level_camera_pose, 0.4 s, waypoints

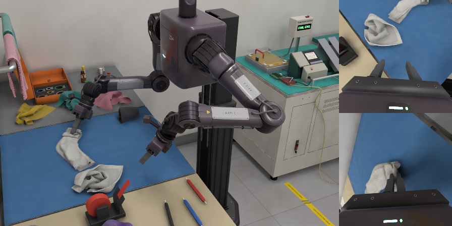R -446 944 1462, -39 78 -49, 18 59 79, 7. L -92 852 1148, -54 82 20, 35 0 94, 59. Base. Camera 1744, 0 50 86, 100 1 0
R388736615461578451518559579007 L477713537446582520535500594059 B500500500

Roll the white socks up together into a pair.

R388732614464585462519547586005
